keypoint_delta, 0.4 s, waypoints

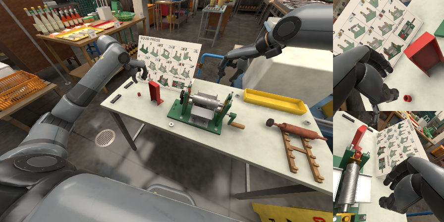R 255 265 412, 3 100 4, -64 -1 77, 26, tips 17 26 124, 25 68 125, 6 68 124, -13 40 66. L -151 369 545, -7 100 6, -69 0 -73, 36, tips 17 -20 123, 26 -73 124, 6 -73 124, -13 -40 66. Base. Head 14 50. Camera 1311, 0 77 64, 100 0 0

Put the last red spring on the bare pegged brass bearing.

R610506503483499479506501503t500500500i499499500m500499500r500500500 L473545507497498508487498505t500499501i500500501m500500501r500500501 B500500500
